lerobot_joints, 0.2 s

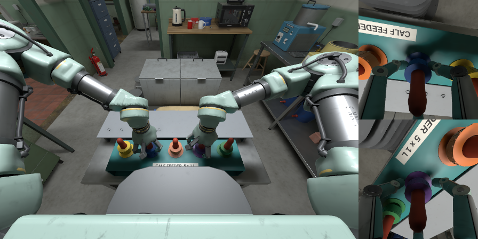R joints 100 27 -112 131 -119 85 -115, 351 -98 129, 0 0 -100, 98 22 0, 65, tips 0 -41 146, 36 20 147, -35 20 147. L joints 113 27 -130 133 -112 64 -148, 351 132 126, -1 0 -100, -63 78 0, 48, tips 0 31 146, 28 -16 146, -29 -16 146. Torso joints 370. Base. Head 0 50. Camera 103 0 620, 64 0 -77, 0 -100 0
{"right_j1.pos": 99.7, "right_j2.pos": 27.4, "right_j3.pos": -112.0, "right_j4.pos": 130.7, "right_j5.pos": -119.3, "right_j6.pos": 84.6, "right_j7.pos": -114.7, "right_grip.pos": 46, "right_thumb_x.pos": 0.0, "right_thumb_y.pos": -40.6, "right_thumb_z.pos": 146.2, "right_index_x.pos": 35.7, "right_index_y.pos": 19.7, "right_index_z.pos": 146.5, "right_middle_x.pos": -34.9, "right_middle_y.pos": 20.3, "right_middle_z.pos": 146.6, "left_j1.pos": 112.9, "left_j2.pos": 26.8, "left_j3.pos": -130.5, "left_j4.pos": 133.0, "left_j5.pos": -111.7, "left_j6.pos": 63.9, "left_j7.pos": -148.1, "left_grip.pos": 34, "left_thumb_x.pos": 0.0, "left_thumb_y.pos": 31.4, "left_thumb_z.pos": 145.9, "left_index_x.pos": 28.1, "left_index_y.pos": -15.8, "left_index_z.pos": 146.3, "left_middle_x.pos": -28.6, "left_middle_y.pos": -16.4, "left_middle_z.pos": 146.0, "t1.pos": 369.7, "forward.pos": 0.0, "left.pos": 0.0, "turn_left.pos": 0.0, "pan.pos": 0.1, "tilt.pos": 50.0}

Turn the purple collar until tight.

{"right_j1.pos": 99.6, "right_j2.pos": 27.5, "right_j3.pos": -111.6, "right_j4.pos": 130.6, "right_j5.pos": -119.3, "right_j6.pos": 85.0, "right_j7.pos": -113.3, "right_grip.pos": 41, "right_thumb_x.pos": 0.0, "right_thumb_y.pos": -37.1, "right_thumb_z.pos": 146.2, "right_index_x.pos": 31.2, "right_index_y.pos": 18.2, "right_index_z.pos": 146.5, "right_middle_x.pos": -31.0, "right_middle_y.pos": 17.8, "right_middle_z.pos": 146.5, "left_j1.pos": 112.9, "left_j2.pos": 27.0, "left_j3.pos": -130.3, "left_j4.pos": 133.0, "left_j5.pos": -111.8, "left_j6.pos": 64.2, "left_j7.pos": -146.9, "left_grip.pos": 24, "left_thumb_x.pos": 0.0, "left_thumb_y.pos": 22.9, "left_thumb_z.pos": 143.4, "left_index_x.pos": 16.6, "left_index_y.pos": -9.8, "left_index_z.pos": 142.3, "left_middle_x.pos": -17.6, "left_middle_y.pos": -10.4, "left_middle_z.pos": 142.5, "t1.pos": 369.7, "forward.pos": 0.1, "left.pos": 0.2, "turn_left.pos": 0.0, "pan.pos": 0.1, "tilt.pos": 50.0}
